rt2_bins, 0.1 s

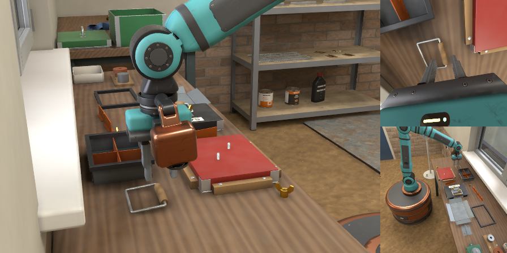R 600 -241 54, 0 0 -100, -94 34 0, 36. Camera 990 430 421, -53 -78 -34, -82 57 -1

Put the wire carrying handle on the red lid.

0 128 128 123 128 128 128 172
